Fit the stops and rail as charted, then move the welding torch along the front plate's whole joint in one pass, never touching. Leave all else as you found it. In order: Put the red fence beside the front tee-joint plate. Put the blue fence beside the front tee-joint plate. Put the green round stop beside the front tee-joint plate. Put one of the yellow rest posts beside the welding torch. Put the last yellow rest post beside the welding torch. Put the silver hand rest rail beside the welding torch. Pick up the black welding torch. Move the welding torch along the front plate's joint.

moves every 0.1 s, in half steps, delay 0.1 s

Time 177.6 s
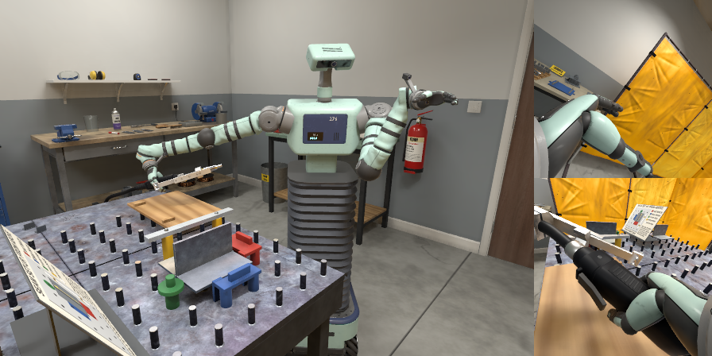C516 R387612587559581498490505401004t518527602i517550601m505539603e431561622 L620514489448508415415505553081t513510603i518411604m503411605e597580550

hold
hold
hold
hold
B500500503
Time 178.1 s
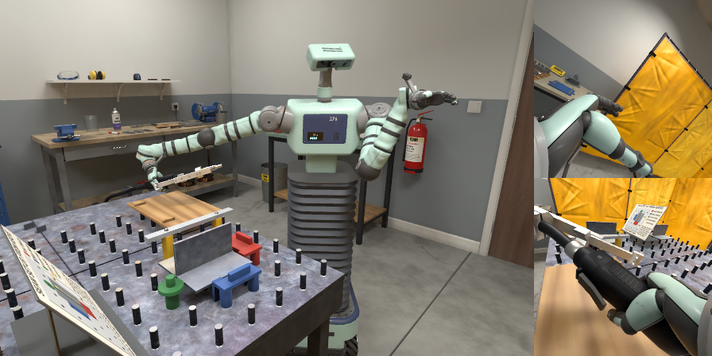C516 R387612588559581498490505401004t518527602i517550601m505539603e431561622 L620513489448508415415505553081t513510603i518411604m503411605e597580550

B497500512
B494499526
B491498540
Rt503524491m499492496 B487498552
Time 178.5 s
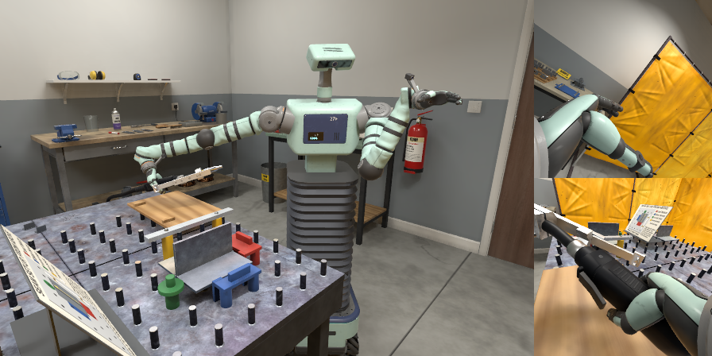C516 R389612580559581501495505400004t519527602i517550601m505538603e431561618 L627513494453508412412505548081t513510603i518411604m503411605e600580552

B485498561
R512486501 B484497568
B483496572
B483496573
